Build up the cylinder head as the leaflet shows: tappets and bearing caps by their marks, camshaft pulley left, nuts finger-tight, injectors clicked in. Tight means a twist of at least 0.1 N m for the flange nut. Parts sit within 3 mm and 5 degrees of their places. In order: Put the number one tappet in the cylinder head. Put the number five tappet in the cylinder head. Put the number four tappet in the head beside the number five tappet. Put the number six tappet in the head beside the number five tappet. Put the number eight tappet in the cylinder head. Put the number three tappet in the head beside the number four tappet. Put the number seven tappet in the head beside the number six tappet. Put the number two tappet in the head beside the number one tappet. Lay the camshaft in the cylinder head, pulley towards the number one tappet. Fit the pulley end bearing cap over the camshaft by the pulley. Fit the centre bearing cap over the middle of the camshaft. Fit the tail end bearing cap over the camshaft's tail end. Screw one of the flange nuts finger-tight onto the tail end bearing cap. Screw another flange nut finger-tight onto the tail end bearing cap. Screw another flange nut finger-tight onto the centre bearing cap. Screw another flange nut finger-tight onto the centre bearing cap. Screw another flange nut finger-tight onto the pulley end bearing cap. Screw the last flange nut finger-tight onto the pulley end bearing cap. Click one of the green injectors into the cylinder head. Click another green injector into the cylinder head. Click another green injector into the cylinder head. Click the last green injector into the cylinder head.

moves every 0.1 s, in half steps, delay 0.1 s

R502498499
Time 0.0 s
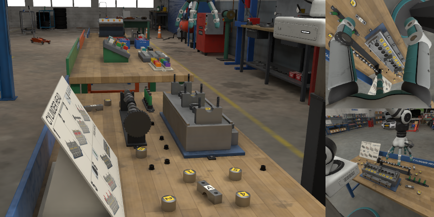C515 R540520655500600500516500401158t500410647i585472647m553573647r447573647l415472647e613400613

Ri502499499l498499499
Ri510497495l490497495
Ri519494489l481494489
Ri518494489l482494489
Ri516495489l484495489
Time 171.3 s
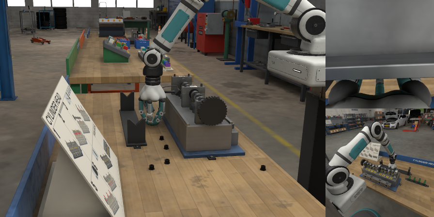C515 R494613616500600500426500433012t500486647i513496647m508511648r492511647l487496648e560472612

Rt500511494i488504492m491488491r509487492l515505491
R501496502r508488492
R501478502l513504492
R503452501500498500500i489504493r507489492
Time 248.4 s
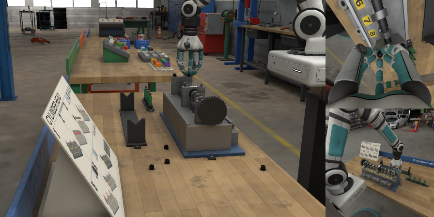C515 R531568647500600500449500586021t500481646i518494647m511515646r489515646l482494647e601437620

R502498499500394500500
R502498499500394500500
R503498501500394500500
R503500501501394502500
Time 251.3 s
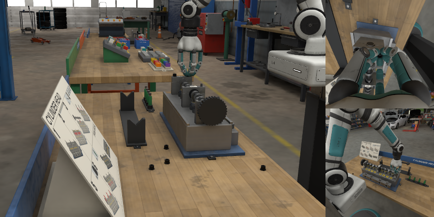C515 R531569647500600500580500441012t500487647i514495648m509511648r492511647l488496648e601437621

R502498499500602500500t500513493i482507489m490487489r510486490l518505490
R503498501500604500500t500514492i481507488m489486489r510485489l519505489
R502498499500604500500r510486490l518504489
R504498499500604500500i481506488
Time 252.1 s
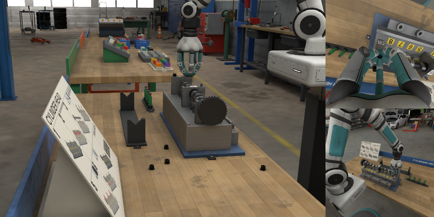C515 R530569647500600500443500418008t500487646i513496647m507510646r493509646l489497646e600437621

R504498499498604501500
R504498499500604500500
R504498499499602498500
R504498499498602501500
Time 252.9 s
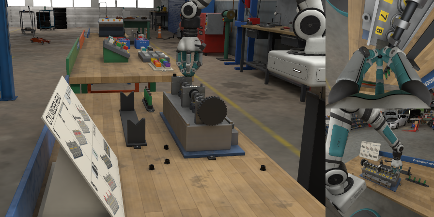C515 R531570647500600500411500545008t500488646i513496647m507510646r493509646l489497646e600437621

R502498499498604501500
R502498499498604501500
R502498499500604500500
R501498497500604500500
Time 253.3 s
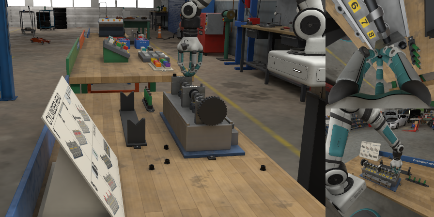C515 R531570647500600500467500595008t500488646i512496647m507510646r493509646l489497646e600437621

R502498499500604500500
R502498499500604500500r509486489l518501489
R502498499500604500500
R502498499500604500500
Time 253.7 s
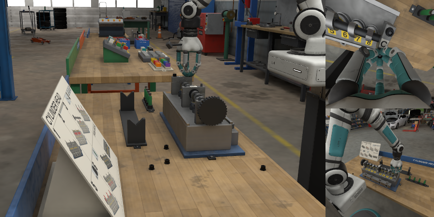C515 R531570647500600500551500586008t500488646i512495647m507510646r493509646l489497646e600437621

R502498499500604500500
R502498499500604500500
R502498499500604500500
R502498499500594500500
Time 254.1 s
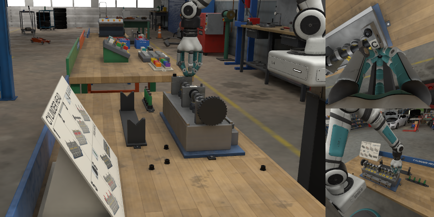C515 R531570647500600500596500526008t500488646i512495647m507510646r493509646l489497646e600437621

R502498499500558500500
Ri481507487m492485489r508487490l518501489
hold
hold
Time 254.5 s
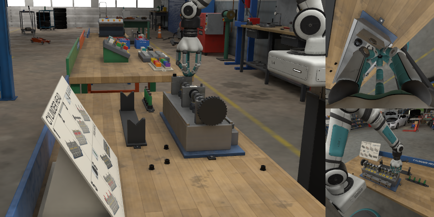C515 R531570647500600500598500482008t500488646i513496647m507510646r493509646l490496646e600437621

R503498501500504500500t500509495i486505492m494489493r506491494l513501493
Rt500503498i496501498m498497498r502497498l504500498
R503496501500498500500t500499500i501500500m500501500r500501500l499500500
R503496501500486500500
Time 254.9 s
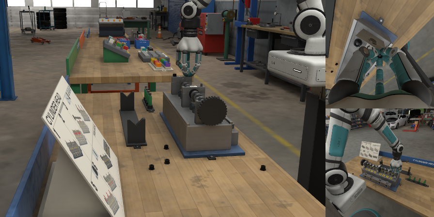C515 R531570647500600500598500480009t500487646i513496647m508510646r493509646l489496646e600437621

R503494501500458500500t500499500m501500500r500500499
R502494499500430500500i500500499m501500499r500500499l500499499
R502494499500410500500t500497499i503499499m502502499r498502499l497499499
R503496501500400500500i504498499m502503499r498503499
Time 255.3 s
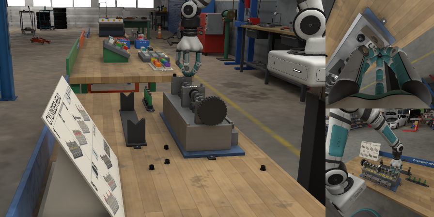C515 R531569647500600500600500509013t500485647i515495647m509512647r492510646l488495647e601437620

R503496501500396500500t500498500r498503500
R503498501500394500500i502499501l497499501
R502500499500394500500i500500501l498500501
R502500499500396500500t500499500m500500501r500501501
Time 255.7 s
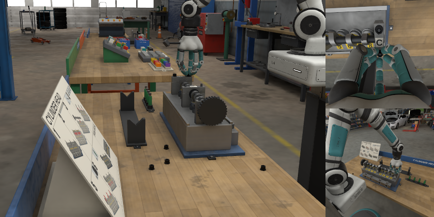C515 R531568647500600500573500569018t500483646i518494646m510514646r490513645l485494646e601437620

R502498499500396500500r500501501
R503498501500396500500l499500500
R503498501500396500500i499500499
R503498501500394500500
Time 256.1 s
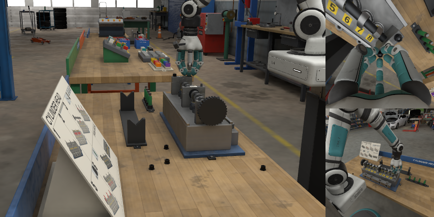C515 R531568647500600500494500600020t500482646i518494647m511515647r489514646l483494647e601437620

R501498502500394500500
R500500500500396500500
R502500499500396500500
R502498499500396500500
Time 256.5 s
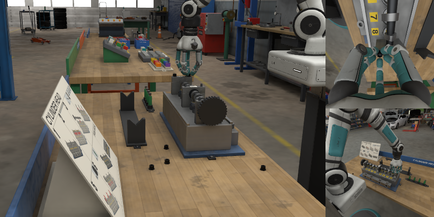C515 R531569647500600500426500567020t500482646i517494646m511515647r489514646l483494647e601437620

R503498501500396500500
R503498501500394500500
R503498501500394500500
R502498499500396500500
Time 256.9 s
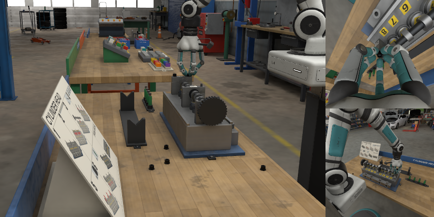C515 R531569647500600500400500495020t500482646i517494646m511515647r489514646l483494647e601437621

R502498499500396500500
R502498499501394502500
R503498501501394502500
R503500501502396499500
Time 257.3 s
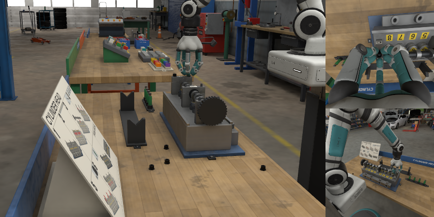C515 R531568647500600499425500434020t500482646i517494646m511515647r489514646l483494647e601437620

R503500501502396499500
R502498499500396500500
R502498499500396500500
R501498502500396500500
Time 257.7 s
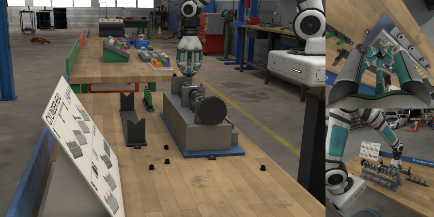C515 R531569647500600500494500400020t500482646i517494646m511515647r489514646l483494647e601437620

R501498502500394500500
R503498501500394500500
R502498499501414502500
R502498499499456503500
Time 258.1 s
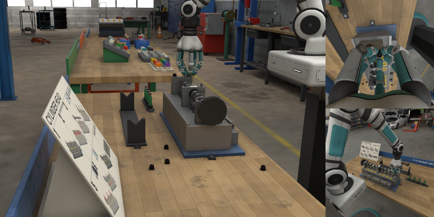C515 R531569647500600500573500431020t500482646i517494646m511515647r489514646l483494647e601437620

hold
R503500501500500500500
hold
hold
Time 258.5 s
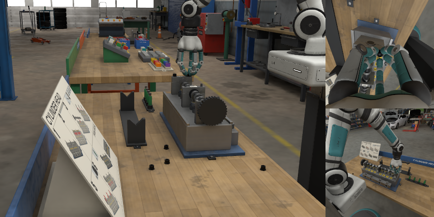C515 R531569647499600500585500447020t500482646i517494646m511515647r489514646l483494647e601437620

R502500499500498500500t500503500i498501500m498497500r502498500l503501500
R502504499500496500500t500504500i496502500m497496500r503496500l505502500
R503504501500498500500t500504500m497496500
R503502501500506500500t500505500i496502500m497495500r503496500l505502500
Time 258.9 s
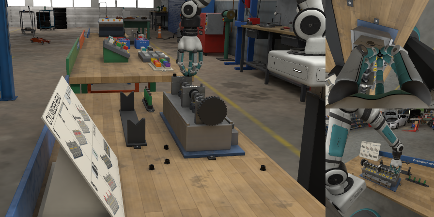C515 R531569647500600500585500448016t500484646i516495646m509513647r491513647l484495647e601437621

R503498501500524500500t500499500i495501500m497495500r503496500l505502500
R502498499500542500500t500501499i499500499m498497498r501499499l502500499
R502500499500570500500t500507496i491503494m492491492r505492494l510502493
R503502501500594500500t500513493i483506488m487485486r510485488l518505487
